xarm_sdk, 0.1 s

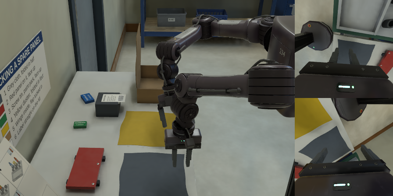R 444 -84 965, -19 41 -89, -85 39 35, 110. L 464 163 975, 0 0 -100, 100 -1 0, 32. Base. Camera 606 1025 1714, -3 -87 -50, -100 4 0
right.set_servo_cartesian([443.7, -84.5, 964.9, 158.4, 15.8, -120.9])
right.set_gripper_position(850)
left.set_servo_cartesian([463.9, 162.6, 975.0, -180.0, 0.2, 89.6])
left.set_gripper_position(247)
base.move(0.0, 0.0, 0.0)

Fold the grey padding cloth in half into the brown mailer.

right.set_servo_cartesian([445.6, -62.0, 966.8, 165.0, 13.0, -110.3])
left.set_servo_cartesian([463.9, 162.5, 975.2, -180.0, 0.2, 89.6])
